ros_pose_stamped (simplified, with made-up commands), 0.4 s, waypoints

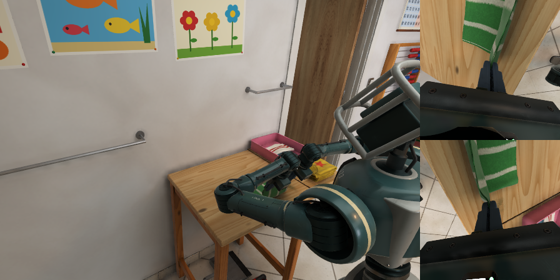R 434 -142 110, 44 -3 -90, 90 0 44, 3. L 436 -2 110, 45 -1 -90, -90 1 -45, 3. Base. Camera -155 694 762, 76 -49 -43, -54 -84 1
right_pose: {position: {x: 0.4337, y: -0.1419, z: 0.1104}, orientation: {x: 0.693, y: 0.685, z: 0.148, w: 0.169}}
right_gripper: {position: 0.0026}
left_pose: {position: {x: 0.4363, y: -0.0021, z: 0.1100}, orientation: {x: -0.682, y: 0.694, z: -0.164, w: 0.159}}
left_gripper: {position: 0.0027}
base: {forward: 0.0000, left: 0.0000, turn_left: 0.000}

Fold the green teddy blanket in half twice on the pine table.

right_pose: {position: {x: 0.4806, y: -0.1461, z: 0.1094}, orientation: {x: 0.706, y: 0.699, z: 0.069, w: 0.085}}
right_gripper: {position: 0.0000}
left_pose: {position: {x: 0.4811, y: -0.0078, z: 0.1088}, orientation: {x: -0.697, y: 0.707, z: -0.088, w: 0.077}}
left_gripper: {position: 0.0005}
base: {forward: 0.0000, left: -0.0001, turn_left: 0.000}
